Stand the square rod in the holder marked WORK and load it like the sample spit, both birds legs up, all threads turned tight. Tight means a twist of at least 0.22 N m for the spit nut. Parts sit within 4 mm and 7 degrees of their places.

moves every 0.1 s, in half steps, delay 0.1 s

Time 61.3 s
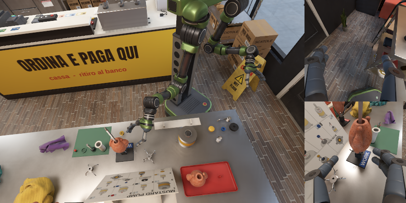C555 R459713326432554451439495579076t500452645i512547647m488544645e534720430 L677729433534561429410499456126t500575645i512426646m488426646e617721540

R565554461504438514500t500513485i500487485m500490487
R549554449504436512500t500505498i500498499m500500501
R535552441504436512500t500512496i500493498m500494499
R527550434504438512500t500502497i500499498m500500499
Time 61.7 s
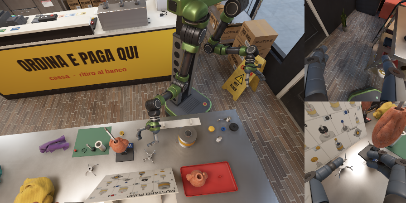C555 R470723318449551430416487552052t500465635i512535637m488534635e533720430 L677729433534561429410499456126t500575645i512426646m488426646e617721540

R523546434504440510500t500508495i500493496m500493496
R521538444502448508500t500513493i500489495m500489495
R517530458502458506500t500497500i500503500m500502500
R512518478500474504500t500493499i500504497m500505499
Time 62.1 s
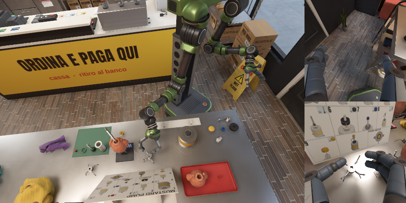C555 R475732306474550417404480518031t500477629i512525632m488524630e526716421 L677729433534561429410499456126t500575645i512426646m488426646e617721540

R506506492i500506498
R502500500500496502500i500502498
Rm500501500
hold
